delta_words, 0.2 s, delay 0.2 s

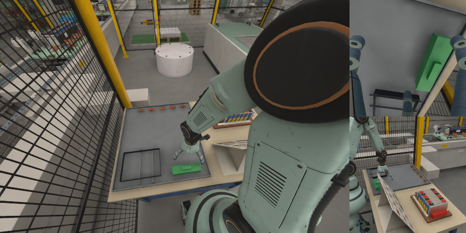R 78 617 252, 3 100 1, -16 2 -99, 142, tips 0 -82 147, 71 41 147, -71 41 147. Base. Camera 705, 0 77 64, 100 0 0

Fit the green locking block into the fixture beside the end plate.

R left 17 down 17 near 21 ccw 17 tipleft 2i500500500m501500500 B500500500
